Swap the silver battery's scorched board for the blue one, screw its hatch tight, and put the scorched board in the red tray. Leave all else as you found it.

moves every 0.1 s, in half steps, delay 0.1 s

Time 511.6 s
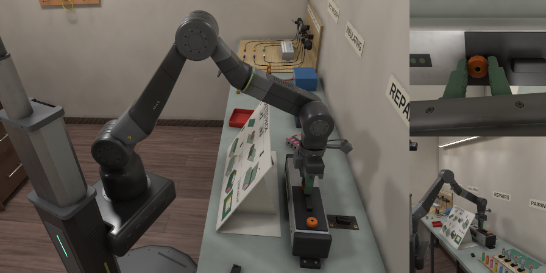C534 R564669427500600500494500400025e491558449

R497500500500624500500
R497500500500624500500
R497500500500622500500
R497500500500622500500
R497500500500622500500
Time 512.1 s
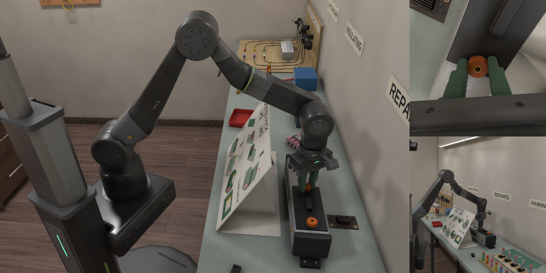C534 R564669427500600500404500472025e491558449

R499500501500622500500
R499500501500624500500
R499500501500624500500
R499500501500614500500
R497500500500572500500
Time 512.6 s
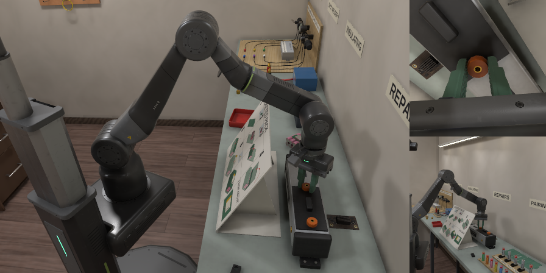C534 R564670427500600500434500575025e491558450

R497500500500528500500
hold
hold
R499500501500500500510
R499500501500500500509
hold
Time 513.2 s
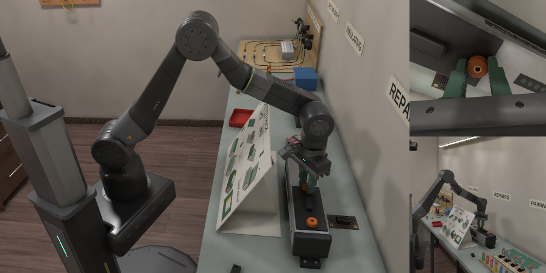C534 R564670427500600500461500592025e491558450

hold
hold
hold
R499498499500492500500
R499498499500450500500
